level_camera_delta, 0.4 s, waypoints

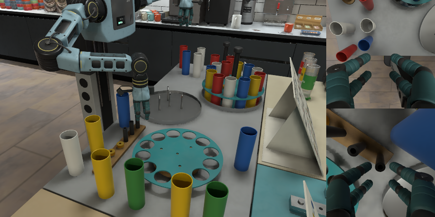R -86 518 856, 0 100 1, -21 -1 98, 30, tips 19 -23 131, 19 23 131, -19 23 131, -19 -23 131. L 127 261 1426, 0 100 0, -39 0 -92, 34, tips 19 25 131, 19 -25 131, -19 -25 131, -19 25 131. Base. Camera 593, 0 50 87, 100 0 0

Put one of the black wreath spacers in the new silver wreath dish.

R500508500500500500499i500500500m500500500r500500500 L500500500500500500501t500500500i500500500m500500500r500500500 B500500500
